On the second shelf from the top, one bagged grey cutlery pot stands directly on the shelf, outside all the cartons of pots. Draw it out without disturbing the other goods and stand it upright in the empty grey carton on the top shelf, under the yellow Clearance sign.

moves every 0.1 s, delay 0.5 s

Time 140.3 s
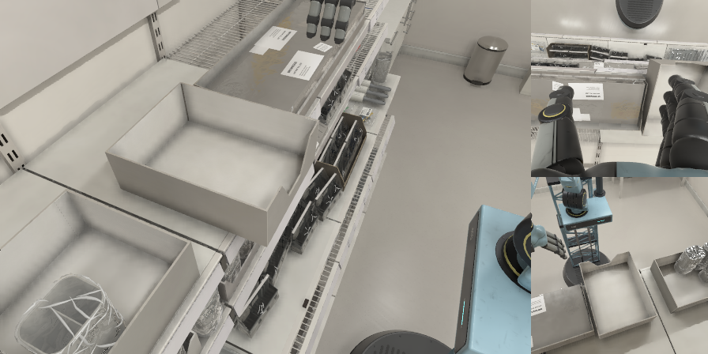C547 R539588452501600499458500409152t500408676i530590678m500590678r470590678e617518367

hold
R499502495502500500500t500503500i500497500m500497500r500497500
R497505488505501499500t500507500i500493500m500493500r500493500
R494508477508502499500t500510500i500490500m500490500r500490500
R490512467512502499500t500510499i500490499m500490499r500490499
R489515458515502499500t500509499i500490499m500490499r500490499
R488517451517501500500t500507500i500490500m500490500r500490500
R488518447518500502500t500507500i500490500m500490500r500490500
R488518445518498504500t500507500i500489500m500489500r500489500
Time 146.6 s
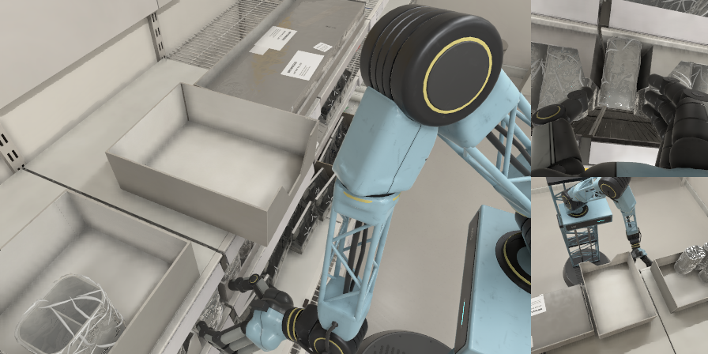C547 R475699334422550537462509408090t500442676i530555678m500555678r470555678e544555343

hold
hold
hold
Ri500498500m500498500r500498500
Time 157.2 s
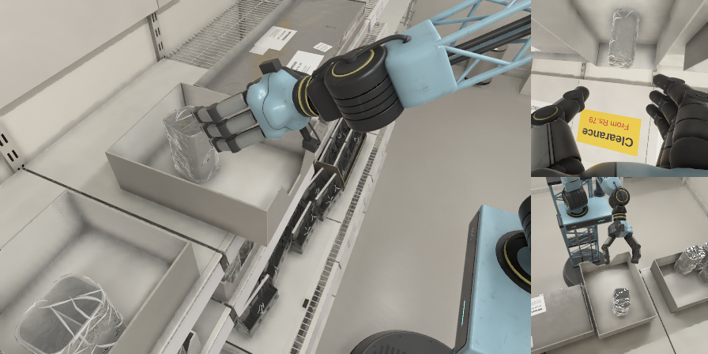C547 R484602386434550556440509420107t500434676i530564678m500564678r470564678e633515342

hold
hold
hold
hold
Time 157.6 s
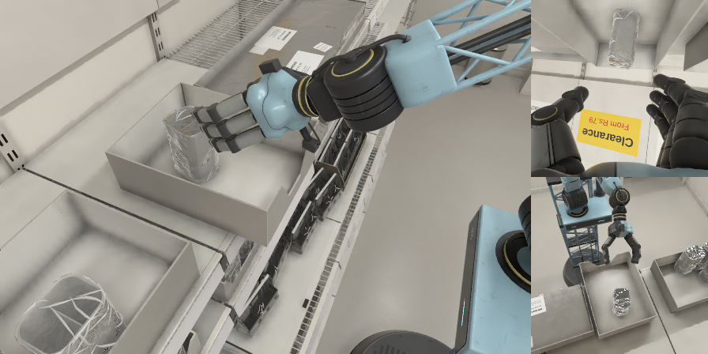C547 R484602386434550556440509420107t500434676i530564678m500564678r470564678e633515342

hold
hold
hold
hold
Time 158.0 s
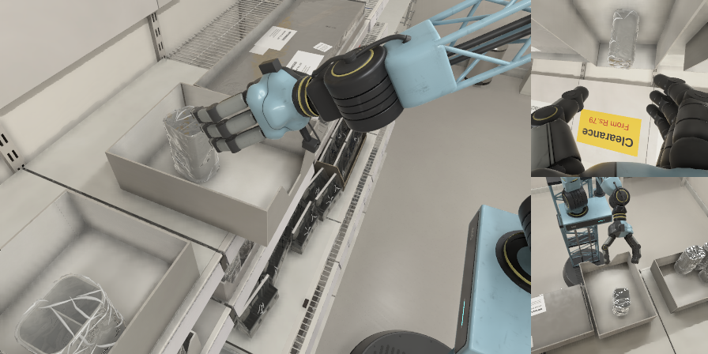C547 R484602386434550556440509420107t500434676i530564678m500564678r470564678e633515342

hold
hold
hold
hold
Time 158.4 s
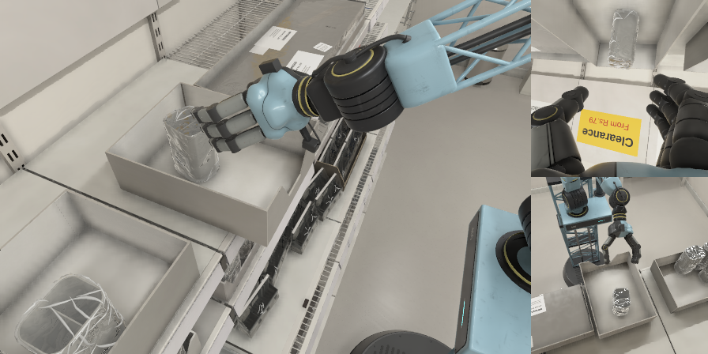C547 R484602386434550556440509420107t500434676i530564678m500564678r470564678e633515342

done
